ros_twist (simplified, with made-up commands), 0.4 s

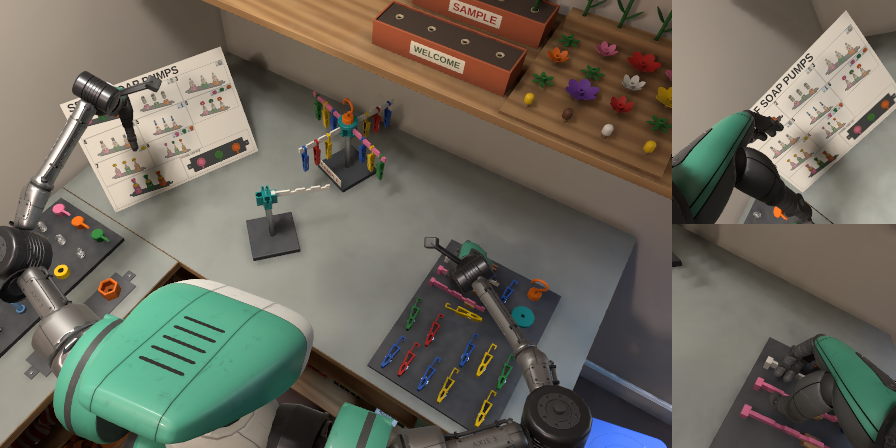R 619 -266 54, 6 25 -97, 97 -24 0, 20, tips 15 29 125, 24 64 125, 6 64 125, -10 40 66, -21 39 60. L 575 498 295, 1 -1 -100, -77 -64 0, 96, tips 15 12 123, 21 -106 124, 4 -106 125, -13 -107 122, -28 -104 102. Base. Camera -103 -246 1181, 54 20 -82, 35 -94 0

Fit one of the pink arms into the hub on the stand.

right_twist: {linear: {x: 0.001, y: 0.000, z: -0.018}, angular: {x: 0.00, y: -0.01, z: -0.01}}
right_gripper: {position: 0.020}
right_thumb: {thumb_x: 0.000, thumb_y: 0.000, thumb_z: 0.000}
right_index: {index_x: 0.000, index_y: 0.000, index_z: 0.000}
right_middle: {middle_x: 0.000, middle_y: 0.000, middle_z: 0.000}
right_ring: {ring_x: 0.000, ring_y: 0.000, ring_z: 0.000}
right_little: {little_x: 0.000, little_y: 0.000, little_z: 0.000}
left_twist: {linear: {x: 0.000, y: 0.000, z: 0.000}, angular: {x: 0.00, y: 0.00, z: 0.00}}
left_gripper: {position: 0.096}
left_thumb: {thumb_x: 0.000, thumb_y: 0.000, thumb_z: 0.000}
left_index: {index_x: 0.000, index_y: 0.000, index_z: 0.000}
left_middle: {middle_x: 0.000, middle_y: 0.000, middle_z: 0.000}
left_ring: {ring_x: 0.000, ring_y: 0.000, ring_z: 0.000}
left_little: {little_x: 0.000, little_y: 0.000, little_z: 0.000}
cmd_vel: {linear: {x: 0.000, y: 0.000}, angular: {z: 0.000}}
